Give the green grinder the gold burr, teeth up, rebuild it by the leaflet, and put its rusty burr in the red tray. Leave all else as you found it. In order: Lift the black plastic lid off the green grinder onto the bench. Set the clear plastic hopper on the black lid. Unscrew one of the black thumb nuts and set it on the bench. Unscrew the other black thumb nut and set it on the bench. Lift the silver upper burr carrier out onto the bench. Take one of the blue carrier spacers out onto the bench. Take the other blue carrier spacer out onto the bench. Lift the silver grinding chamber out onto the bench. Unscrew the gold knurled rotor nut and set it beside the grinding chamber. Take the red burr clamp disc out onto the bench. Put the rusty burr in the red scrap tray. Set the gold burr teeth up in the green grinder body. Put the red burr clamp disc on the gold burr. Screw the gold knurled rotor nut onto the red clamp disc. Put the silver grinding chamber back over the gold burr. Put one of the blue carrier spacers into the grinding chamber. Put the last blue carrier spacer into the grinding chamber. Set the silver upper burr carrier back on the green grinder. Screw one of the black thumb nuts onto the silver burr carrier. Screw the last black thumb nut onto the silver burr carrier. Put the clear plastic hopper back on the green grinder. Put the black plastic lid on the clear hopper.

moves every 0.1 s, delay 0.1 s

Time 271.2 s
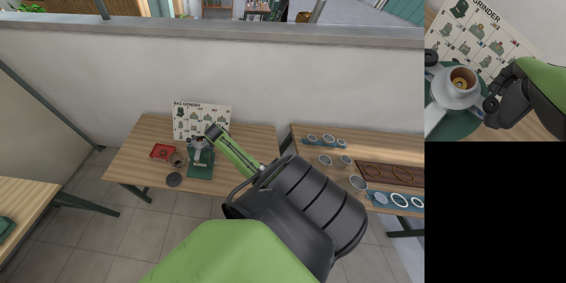C553 R496662372500600500503500600044t515517624i524575625m506575625r490540566e548627296 E460553

Rt500502500
R500501500500500500500
R499500499500499499500
R499499499500493496500
R499499499501488492500
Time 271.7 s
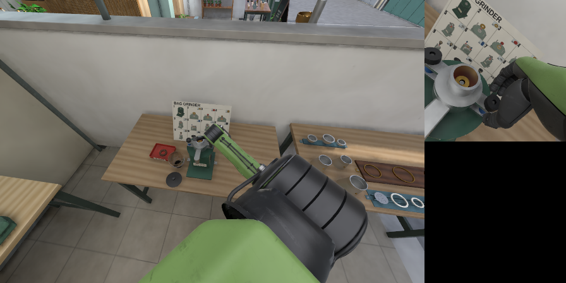C553 R496662372501600500501500600042t516518624i524575625m506575625r490540566e547628295 E460553

R499500499501485490500
R498500500501484490500t499504500i500496500m501496500
R498500500502483491500t499512500i500488500m501489500
R498500499502485492500t500512500i500488500m500489500
R499500498502490495500t500511500i500487500m500488500
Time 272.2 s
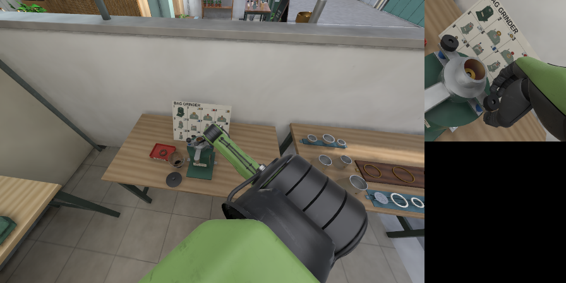C553 R496662372518598505472500596027t515526625i524567626m507568625r490540566e546628295 E460553

Rt500499500i500499500m500495500
Rt501505498i499496498m500498499
Rt502518494i498490496m499494496r500500497
Rt503528490i497485495m499489494
R500500500499501500500r500500497
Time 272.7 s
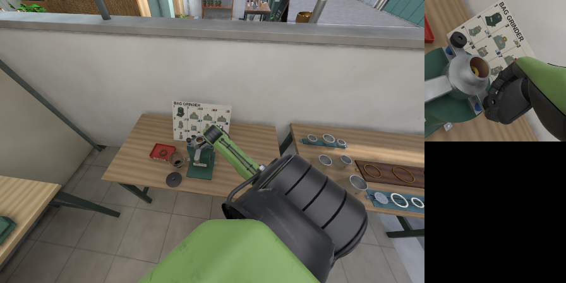C553 R496662372520598508467500594020t515529624i524564625m506563625r490540565e547628294 E460553

R500499500498507503500t502526490i497484495m500489495r500500497
R501499501498513507500t503527490
R501499501498515509500m500488495r500500497
R501499500499515509500t505529488i498484494m499488495r500501497
R502499500499515509500t505522493i498488496m499491497
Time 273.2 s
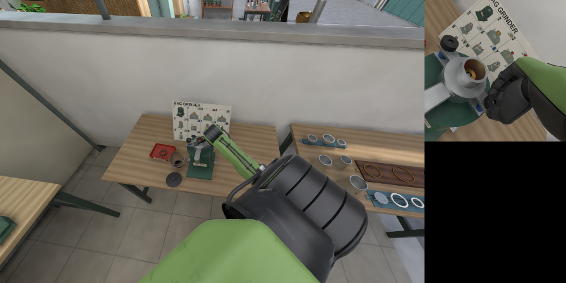C553 R496662372511599502484500599018t512530624i524563625m507563624r490541560e546628295 E460553

R502499500499516509500t507524491i498487495m499490496r500501497
R502499500500516510500t508527490i497485495m499489495
R502500500501515511500t509530488i497484494m499487494r500501498
R502499500501514511500m500487495
R502499499501514511500t510530488m500488495r500501499
